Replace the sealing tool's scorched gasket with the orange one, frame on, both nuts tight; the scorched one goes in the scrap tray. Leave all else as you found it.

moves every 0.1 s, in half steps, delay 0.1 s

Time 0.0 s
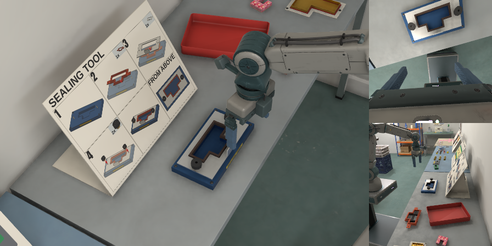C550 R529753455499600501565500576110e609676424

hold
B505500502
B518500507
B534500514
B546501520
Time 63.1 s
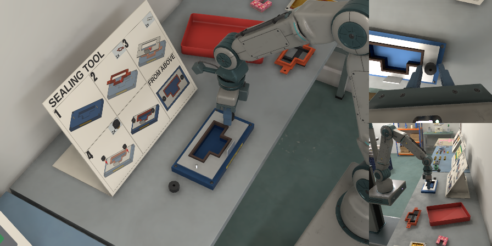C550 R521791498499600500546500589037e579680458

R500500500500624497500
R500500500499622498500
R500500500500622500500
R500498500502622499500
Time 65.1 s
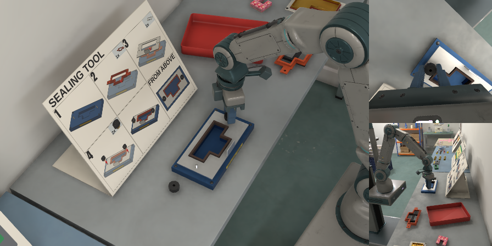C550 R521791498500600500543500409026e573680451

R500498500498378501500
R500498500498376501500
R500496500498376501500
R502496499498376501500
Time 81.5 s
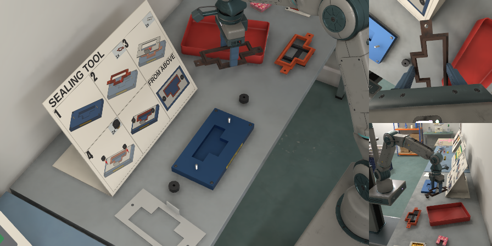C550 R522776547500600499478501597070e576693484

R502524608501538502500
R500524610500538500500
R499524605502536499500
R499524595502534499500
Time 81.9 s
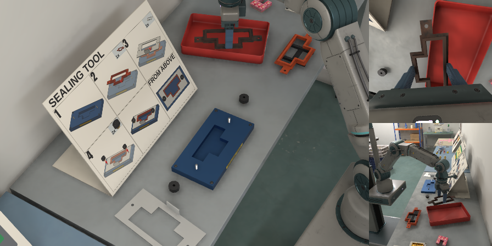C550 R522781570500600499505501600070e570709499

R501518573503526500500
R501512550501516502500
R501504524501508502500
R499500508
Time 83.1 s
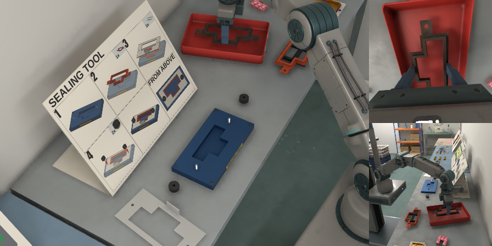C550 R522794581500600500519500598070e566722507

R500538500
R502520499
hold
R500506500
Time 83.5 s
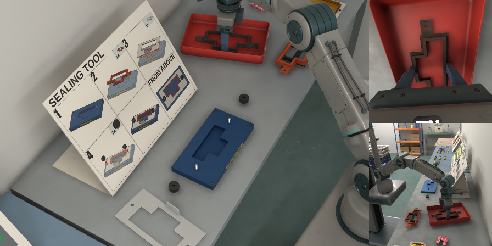C550 R522798581500600500519500598070e566723508

hold
R500500500
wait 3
R500500500500500500514
R500500500500500500512
hold
hold
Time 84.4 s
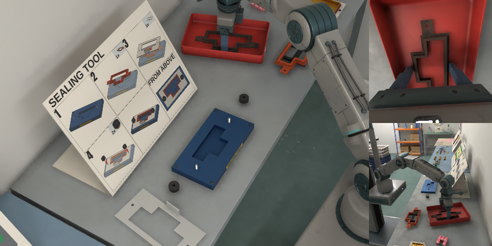C550 R522798581500600500519500598082e566723508

hold
R500484500
R500462500
R506436498500496500500
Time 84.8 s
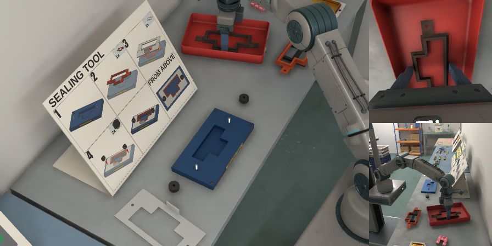C550 R522795581500600500519500598082e567722507

R516424495500490500504
R547442488500468500500
R581472480500444500500
R604494474500430500500
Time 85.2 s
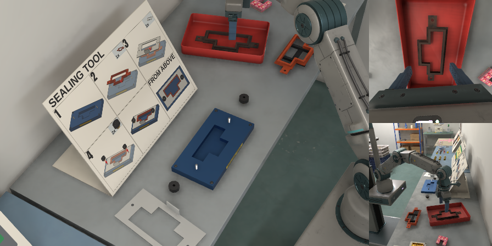C550 R531783579500600500496500600086e574712503

R609502470500424500500
R609506470500424500500
R609506470498424501500
R606504473500426500500
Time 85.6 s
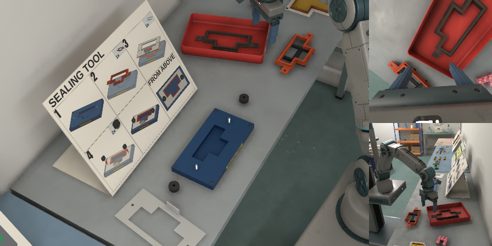C550 R555785573500600500445500583086e591700498

R599506473500430500500
R579504478500444500500
R557504485500460500500
R529502492500478500500
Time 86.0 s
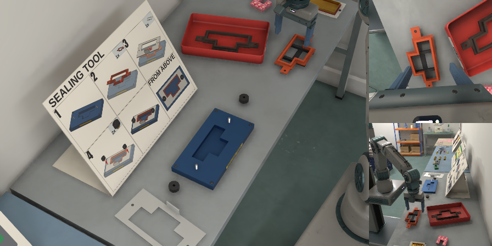C550 R572786568500600500416500554086e602695493

R510500497
hold
R500500500
hold
R503512498
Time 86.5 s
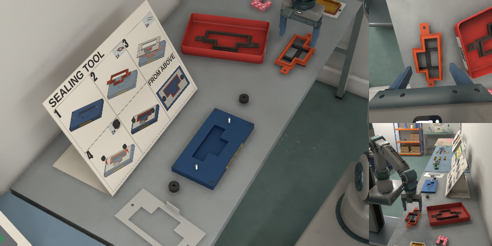C550 R573786568500600500414500551086e603694492

R506526495
R508536494
R505540493500498500500
R502538496
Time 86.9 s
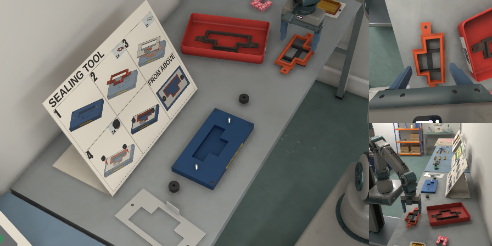C550 R574791567500600500414500551086e603695494

R500530500
R500518500
hold
hold
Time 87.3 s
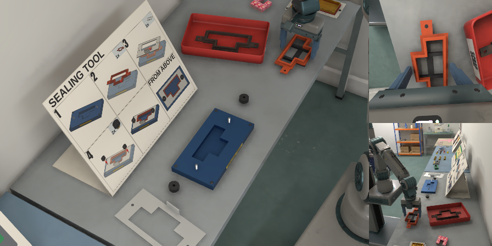C550 R574797567500600500413500550086e603697495

R500498500500500500473
hold
R500500500
hold
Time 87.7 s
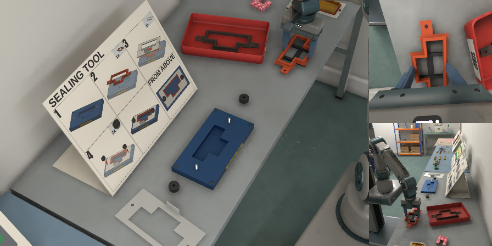C550 R574797567500600500413500550070e603697495

hold
hold
R500478500
R500456500
R499442498
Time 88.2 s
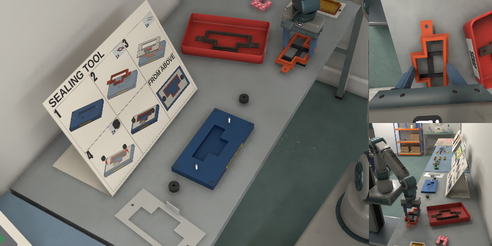C550 R574792567500600500413500550070e603695494

R496444495
R485450481
R472460461
R452476436
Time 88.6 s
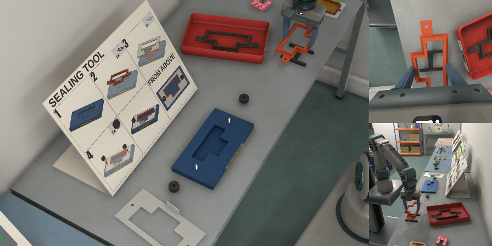C550 R571782562500600500413500550070e602690488

R438490419
R434498410
R432498408
R431498406
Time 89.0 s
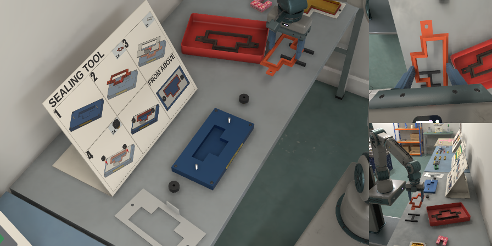C550 R558781544500600501413500550070e598684477

R431498406497498500500
R431500406
R433500408
R431500406
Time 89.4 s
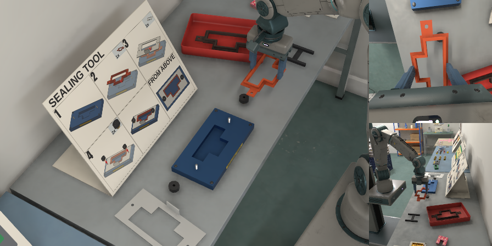C550 R544781525500600500413500549070e594680467

R431498406
R432498408
R432498408
R431500406
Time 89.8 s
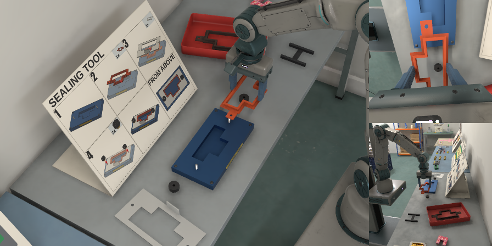C550 R529781505500600500413500549070e590678460

R431500406
R432500408500498500500
R436502413
R449514428
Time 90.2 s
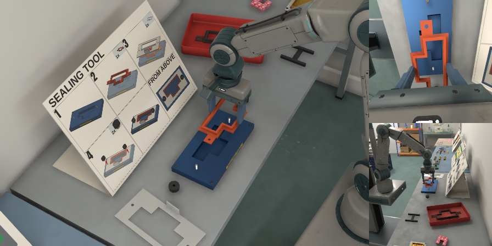C550 R515781486500600500413500549070e585678457

R464528452
R483536475e479512522
R493538491
R500524500
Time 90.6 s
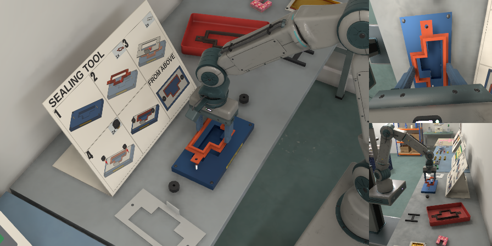C550 R510788479500600500413500549070e580680460

R500508500
hold
hold
R500500500
R500502500
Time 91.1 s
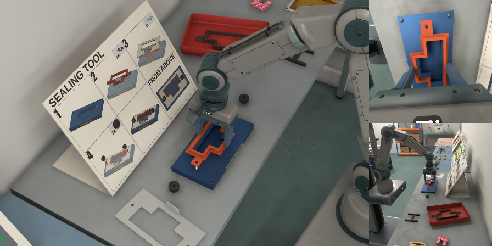C550 R510789479500600500413500549070e580681461

R500504500
R500508500
R500510500
R500510500
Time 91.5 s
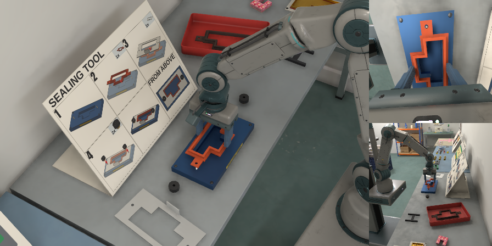C550 R510790479500600500413500549070e579681461

R500510500
R502510499
R502512499
R500510500
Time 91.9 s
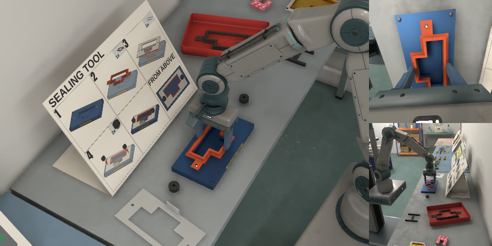C550 R510793479500600500413500549070e578682462

R500510500
R500510500
R500510500
R500506500
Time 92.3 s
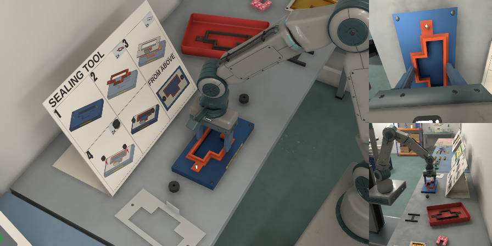C550 R510795479500600500413500549070e577682463

hold
hold
R500500500500500500500
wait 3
R500500500500500500514
R500500500500500500513
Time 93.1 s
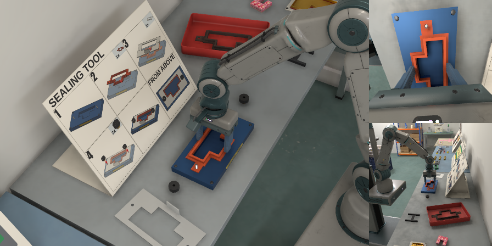C550 R510795479499600500413499549070e577682463

hold
hold
R500492500
R500472500499500498500
R496454495499494498493
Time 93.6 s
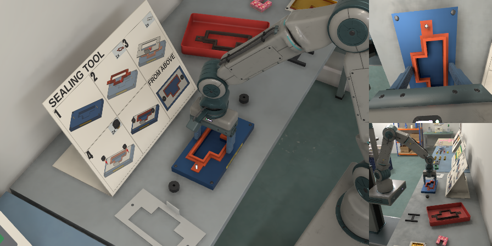C550 R510794479500600500413500549083e578682462

R490442480500482500500
R478448456500464500482
R463472430500442500500
R453498412500424500482
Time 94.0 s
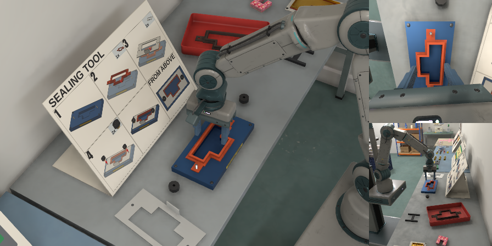C550 R508784474500600500407500536059e580680458

R448510406500418500500
R449510403498418501483
R449510403498420501500
R451510406498422501500
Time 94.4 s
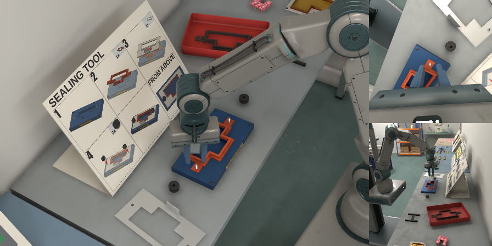C550 R497785455500600500402500480024e573683460

R452508410500424500500
R459508423500434500500
R470506442498450501500
R481504464498470501500
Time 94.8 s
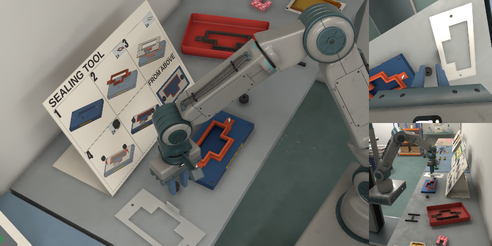C550 R487786437501600500427501432024e561688461

R492500483498486501500
R498500494
hold
hold
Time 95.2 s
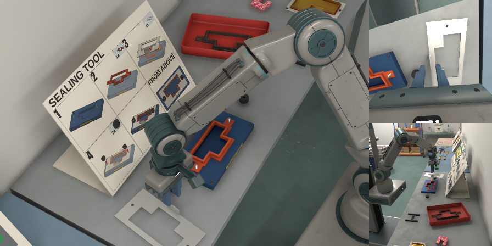C550 R485787432500600500438500422024e558690461

R501516502
R501530502
R500540500
R500542497
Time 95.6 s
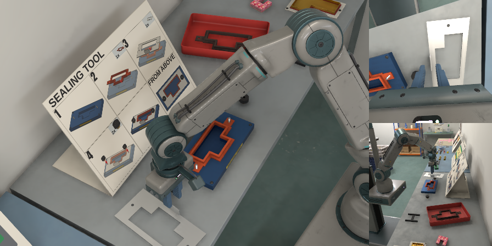C550 R485790432500600500437500422024e556691462

R502538499
R502530499
R500516500501498502500
hold
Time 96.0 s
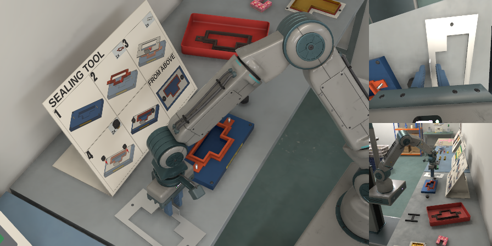C550 R485798431500600500437500422024e553694463

hold
R500498500500500500476
hold
hold
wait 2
